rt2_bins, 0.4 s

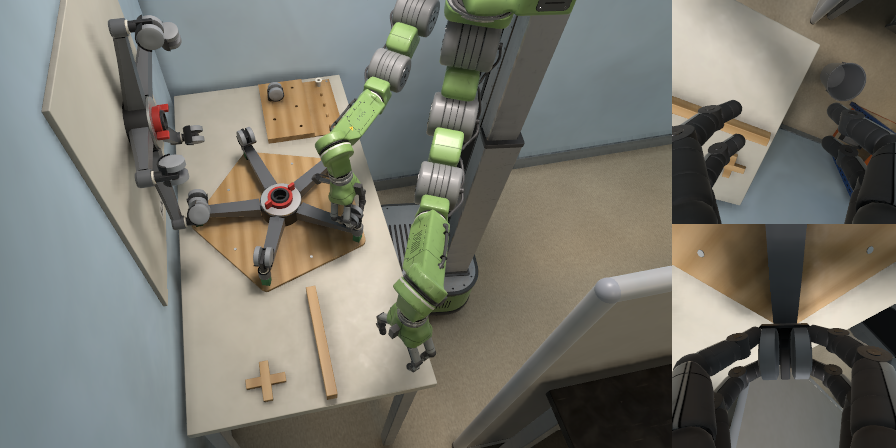R 326 290 107, -18 8 -98, -46 -89 1, 37, tips 18 -26 145, 18 28 146, -18 28 145, -18 -26 145. L 248 703 198, 0 0 -100, -51 86 0, 78, tips 18 47 146, 18 -47 147, -18 -47 146, -18 47 147. Base. Camera 426 1110 1259, -4 -57 -82, -100 6 1

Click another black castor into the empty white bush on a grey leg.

0 128 128 123 128 127 128 209 128 128 128 128 128 128 128 128 128 128 128 128 128 128 128 128 128 128 96 128 128 128 128 128 128 128 128 128 128 128 128 128 128 128
